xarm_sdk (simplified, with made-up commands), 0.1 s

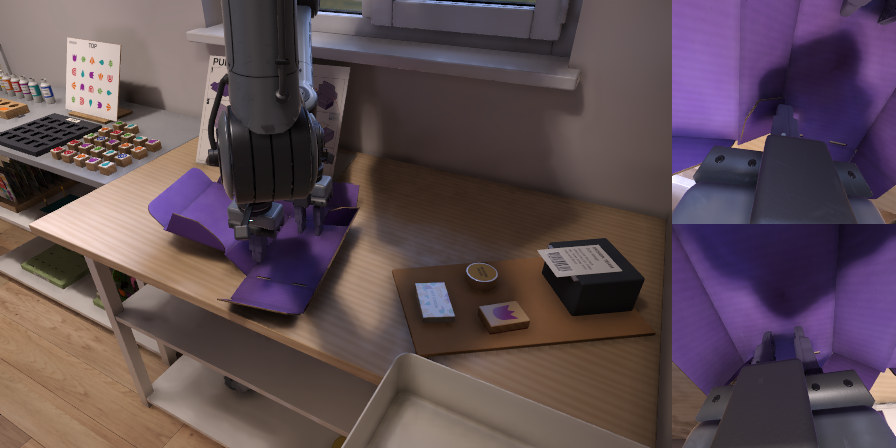R 57 -132 15, 0 0 -100, 96 -27 0, 30. L 151 -18 29, 7 -13 -99, -96 27 -10, 0. Base. Camera -44 768 619, 4 -83 -55, -100 -3 -3
right.set_servo_cartesian([57.0, -132.0, 14.8, 179.8, -0.1, 74.2])
right.set_gripper_position(269)
left.set_servo_cartesian([150.9, -18.3, 29.3, -174.2, -5.8, -106.1])
left.set_gripper_position(0)
base.move(0.0, 0.0, 0.0)

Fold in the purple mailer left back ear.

right.set_servo_cartesian([53.9, -133.2, 6.8, 179.9, -0.1, 74.2])
right.set_gripper_position(271)
left.set_servo_cartesian([116.2, -6.7, 35.3, -179.2, -5.9, -106.1])
